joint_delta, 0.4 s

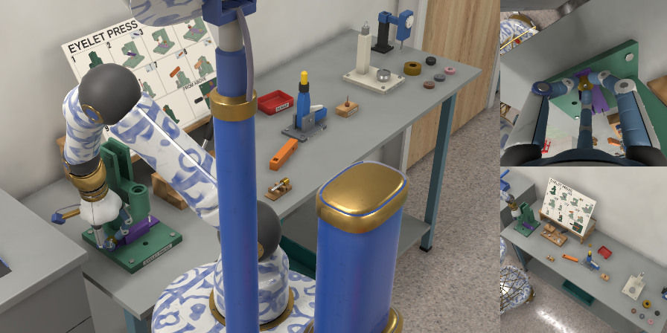R joints -42 34 -39 120 19 33 48, 456 22 41, 4 -18 -98, 56 -81 17, 17, tips 0 -15 146, 20 5 146, -9 12 145. Torso joints 502. Base. Camera -576 682 1033, 56 -61 -56, -75 -67 -2

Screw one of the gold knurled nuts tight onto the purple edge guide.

R499503497497510499518499t501525485i461493475m521473477 B500500500
